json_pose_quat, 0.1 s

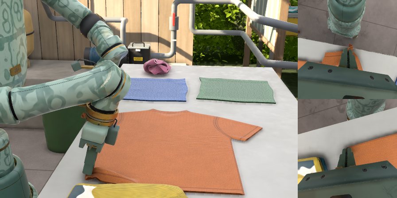R 436 -242 827, -24 -3 -97, -8 100 -1, 3. L 336 79 828, -35 -3 -94, -7 100 -1, 3. Base. Camera 712 -1007 1269, -17 93 -33, 98 18 0
{"right": {"position": [0.436, -0.242, 0.827], "rotation": [0.124, 0.038, -0.992, 0.008], "gripper": 0.003}, "left": {"position": [0.336, 0.079, 0.828], "rotation": [0.176, 0.033, -0.984, 0.009], "gripper": 0.003}, "base": [0.000, 0.000, 0.000]}

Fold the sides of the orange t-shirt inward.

{"right": {"position": [0.415, -0.243, 0.826], "rotation": [0.126, 0.038, -0.991, 0.008], "gripper": 0.001}, "left": {"position": [0.316, 0.079, 0.828], "rotation": [0.178, 0.033, -0.983, 0.008], "gripper": 0.001}}
